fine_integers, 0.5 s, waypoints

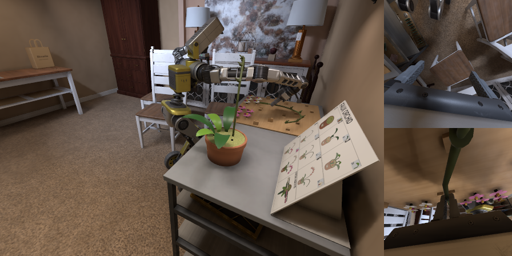R 439 -417 827, -30 55 -78, -84 -54 -5, 7. L 302 279 978, 14 0 -99, 0 100 0, 110. Base. Camera -557 -1210 1244, 39 80 -46, 90 -44 0
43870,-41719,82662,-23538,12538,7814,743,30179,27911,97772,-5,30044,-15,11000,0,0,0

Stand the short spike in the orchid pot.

47098,-35756,97690,-25439,7165,2180,0,30171,27919,97775,-4,30040,-17,11000,-25,0,-1
